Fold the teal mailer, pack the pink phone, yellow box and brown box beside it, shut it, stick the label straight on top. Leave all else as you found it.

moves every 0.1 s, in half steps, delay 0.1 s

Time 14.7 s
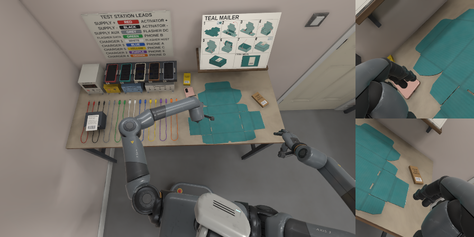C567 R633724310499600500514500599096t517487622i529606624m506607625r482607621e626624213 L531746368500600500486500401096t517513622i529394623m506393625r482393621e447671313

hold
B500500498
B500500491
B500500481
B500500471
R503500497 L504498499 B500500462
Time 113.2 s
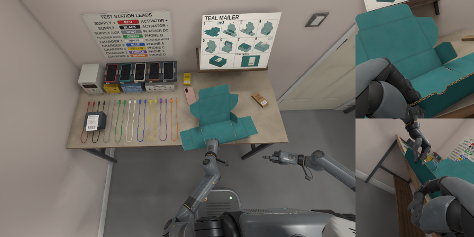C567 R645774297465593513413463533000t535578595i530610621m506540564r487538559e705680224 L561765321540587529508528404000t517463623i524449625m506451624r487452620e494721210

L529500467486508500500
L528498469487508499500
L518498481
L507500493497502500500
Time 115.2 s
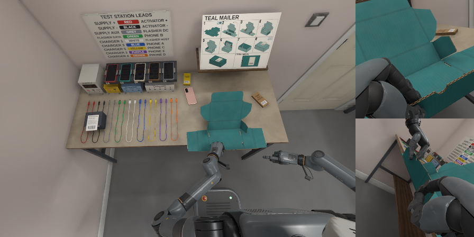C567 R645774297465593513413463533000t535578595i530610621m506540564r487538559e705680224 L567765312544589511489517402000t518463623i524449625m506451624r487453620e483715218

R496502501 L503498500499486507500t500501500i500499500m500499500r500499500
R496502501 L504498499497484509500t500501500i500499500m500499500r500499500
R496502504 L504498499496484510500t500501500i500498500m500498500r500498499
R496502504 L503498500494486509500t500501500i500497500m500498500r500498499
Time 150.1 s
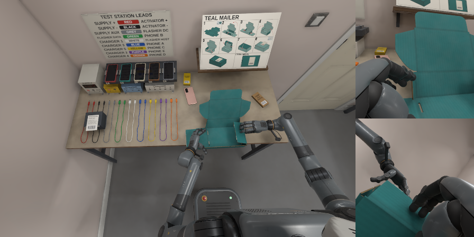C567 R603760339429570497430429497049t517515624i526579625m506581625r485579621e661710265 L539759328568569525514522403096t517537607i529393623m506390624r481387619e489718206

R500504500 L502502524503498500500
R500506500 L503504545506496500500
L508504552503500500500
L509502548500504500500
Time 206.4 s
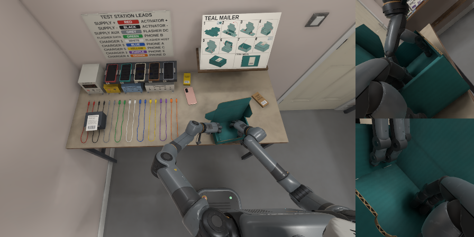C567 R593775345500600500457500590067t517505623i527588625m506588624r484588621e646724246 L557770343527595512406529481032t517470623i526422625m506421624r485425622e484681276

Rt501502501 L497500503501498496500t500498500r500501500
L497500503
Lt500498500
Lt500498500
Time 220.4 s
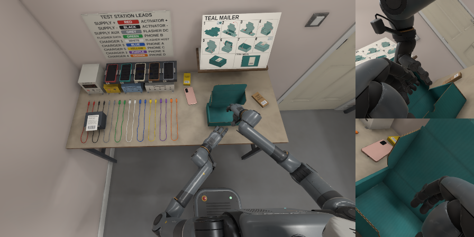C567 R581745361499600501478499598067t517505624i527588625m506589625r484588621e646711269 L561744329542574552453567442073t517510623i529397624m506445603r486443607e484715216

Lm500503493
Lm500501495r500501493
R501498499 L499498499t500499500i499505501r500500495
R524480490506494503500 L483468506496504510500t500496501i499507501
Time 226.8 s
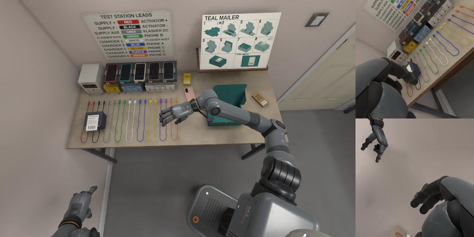C567 R488691330444581483423441476067t517505624i527588625m506589625r484588621e613695319 L407689242479598504507505400060t517506624i528402625m506456575r487460566e463655141

L494504503 B553500499
B558500499
B562500499
B565500500
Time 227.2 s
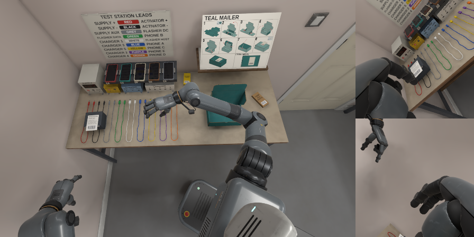C567 R467692342444581483422442476067t517505624i527588625m506589625r484588621e594695329 L386690254479598503507505400060t517506624i528402625m506456575r487460566e444655151

R497500500 B566500500
B565500500
B563500499
B558500499
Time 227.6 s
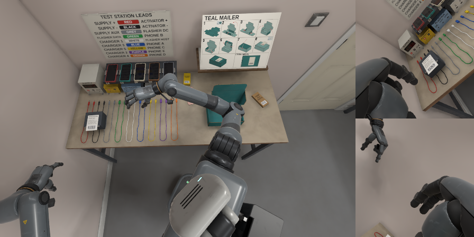C567 R441692355444581483422442476067t517505624i527588625m506589625r484588621e569694343 L361690268480598503507505400060t517506624i528402625m506456575r487460566e419655165

B552500500
B545500500
B537500500
B529500500
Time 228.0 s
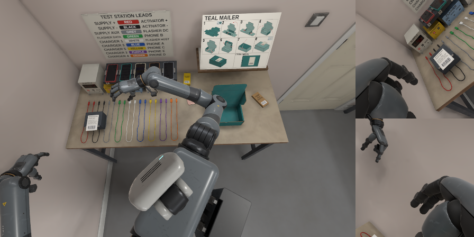C567 R422692366444581483422442476067t517505624i527588625m506589625r484588621e549694354 L342690278480598503507505400060t517506624i528402625m506456575r487460566e399655176

B518500500
B508500500
B501500497
B499500490
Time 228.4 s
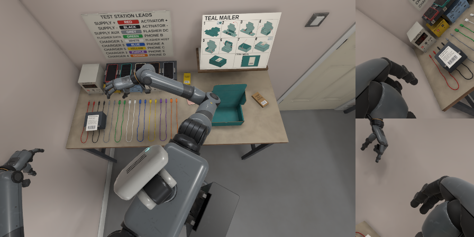C567 R416692369445581483422442476067t517505624i527588625m506589625r484588621e541694358 L336690282480598503506505400060t517506624i528402625m506456575r487460566e391655180

B498500481
B497500472
R500502506 L497502506 B497500465
L501500504 B496500458
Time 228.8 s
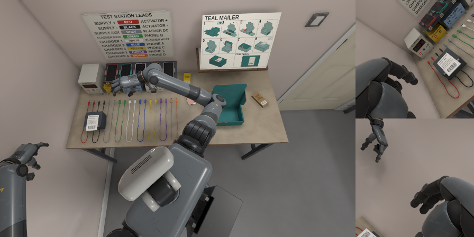C567 R426692373443581486421442481067t517505624i527588625m506589625r484588621e547694356 L340690291480598505500505400060t517506624i528402625m506456575r487460566e389655185

B495500452
B495500445
L503498500 B495500438
R501500501 B494501434
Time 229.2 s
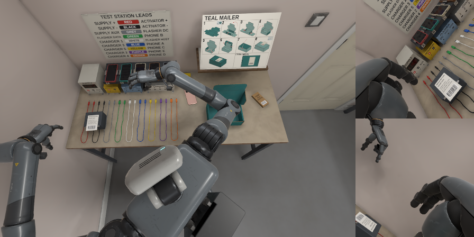C567 R448692383442581495419442493067t517505624i527588625m506589625r484588621e564694347 L351690315481598508485505401060t517506624i528402625m506456575r487460566e383655201

R501502501 B493501428
R503500500500502500500 B493501425
B493501421
L503498500 B493501419
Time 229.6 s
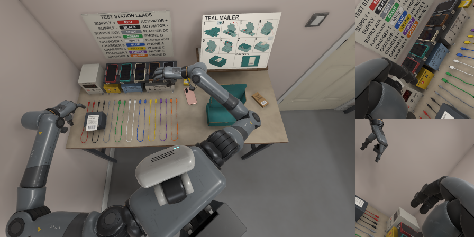C567 R482692390442581508420442512067t517505624i527588625m506589625r484588621e587695330 L372690345483598512464505407060t517506624i528402625m506456575r487460566e379655226

B493501418
R500500500 B493501416
B492501416
B492501415
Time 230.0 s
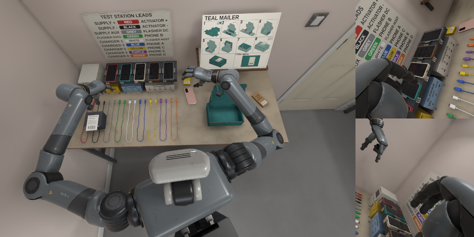C567 R521692390446581522425442531067t517505624i527588625m506589625r484588621e608694306 L403690373486598515442505418060t517506624i528402625m506456575r487460566e381656256

B493501418
L500498497 B493501420
B493501423
B494501426
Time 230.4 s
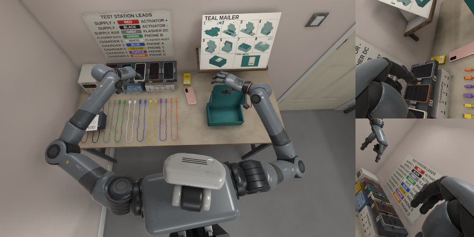C567 R559692379453581535435442549067t517505624i527588625m506589625r484588621e622694276 L440690391490598518424505435060t517506624i528402625m506456575r487460566e390655284

B494501430
L499500499 B494501437
R499500499 B495501443
B496501447
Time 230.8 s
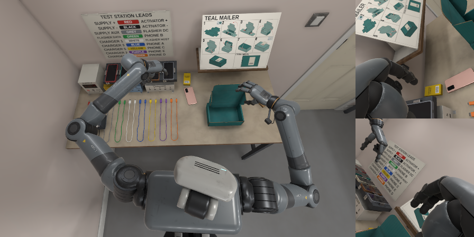C567 R587692363461581543446442561067t517505624i527588625m506589625r484588621e629694249 L474690400494598520413505452060t517506624i528402625m506456575r487460566e403655306

R496500501 B496501453
L497500500 B496501460
B497501469
R499498499 B498501477
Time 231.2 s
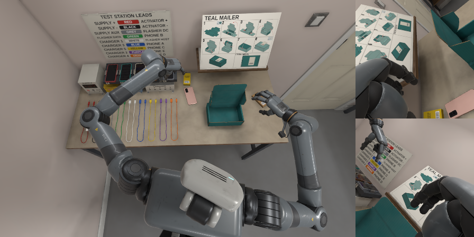C567 R603692350467581548455442568067t517505624i527588625m506589625r484588621e629695230 L496690401497598521407505464060t517506624i528402625m506456575r487460566e414655318

L496500501 B499501484
R496500504500498500500 B500501491
R497500503
R499500501
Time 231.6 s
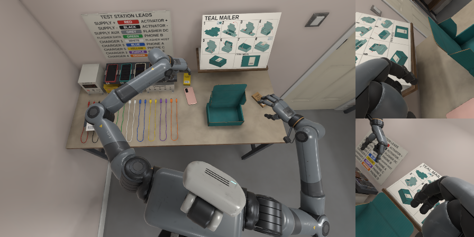C567 R607692346469581549457441569067t517505624i527588625m506589625r484588621e629695224 L502690401498598521405505468060t517506624i528402625m506456575r487460566e419655323

L499500499
hold
hold
hold
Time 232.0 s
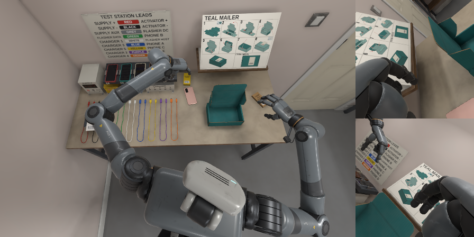C567 R607692346469581549457442569067t517505624i527588625m506589625r484588621e629695224 L502690401498598521405505468060t517506624i528402625m506456575r487460566e418655323

hold
B500500500
R500506500 L500506500
R500514500e500516500 L500514500e500514500
R500524500e500528500 L500524500e500528500
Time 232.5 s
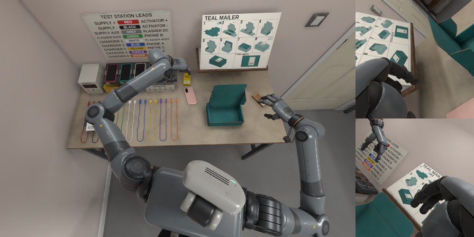C567 R607692346469581549457442569067t517505624i527588625m506589625r484588621e629695224 L502690402498598521405505468060t517506624i528402625m506456575r487460566e419656323

R500534500e500536500 L500534500e500536500
R500540500e499538499 L500542500e499538499
R500550500e497542497 L500550500e499542499
R500546500e499542499 L499544499e500542500
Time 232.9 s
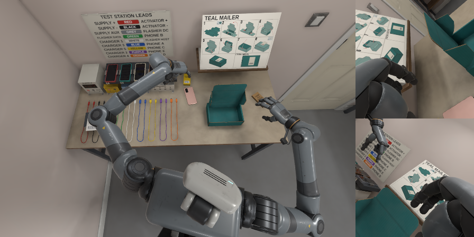C567 R607700346469581549457442569067t517505624i527588625m506589625r484588621e629702224 L502698402498598521405505468060t517506624i528402625m506456575r487460566e418663323

R499542499e500542500 L499542499e500542500
R499540499e500542500 L500540500e500542500
R500540500e500540500 L500540500e500540500
R500538500e501540501 L500538500e500540500
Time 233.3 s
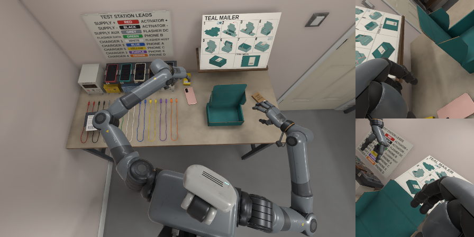C567 R607709346469581549457442569067t517505624i527588625m506589625r484588621e629711223 L502707401498598521405505468060t517506624i528402625m506456575r487460566e418672322

R500542500e500542500 L500544500e500544500
R500542500e500540500 L500542500e500542500
R500540500e500540500 L500540500e500540500
R500540500e500540500 L500540500e500540500
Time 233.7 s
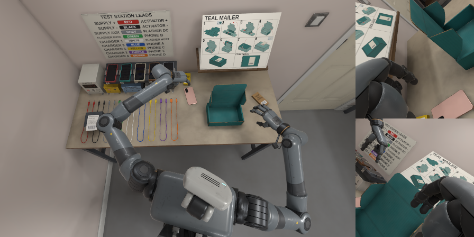C567 R607718346469581549457442569067t517505624i527588625m506589625r484588621e629720223 L502717401498598521405505468060t517506624i528402625m506456575r487460566e418681323

R500540500e500540500 L500540500e500540500
R500538500e500540500 L500538500e500540500
R500536500e500538500 L500536500e500538500
R500536500e500538500 L499536499e500538500
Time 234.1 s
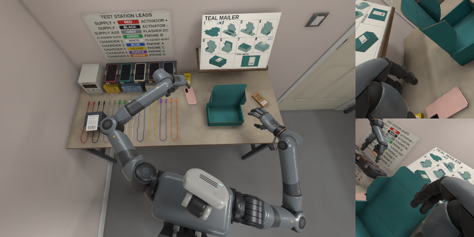C567 R607727346469581549457442569067t517505624i527588625m506589625r484588621e629728223 L502725402498598521405505468060t517506624i528402625m506456575r487460566e418689323

R500538500e500538500 L500538500e500538500
R499540499e500540500 L500540500e500538500
R500540500e500540500 L500540500e500540500
R500538500e500538500 L500536500e500538500
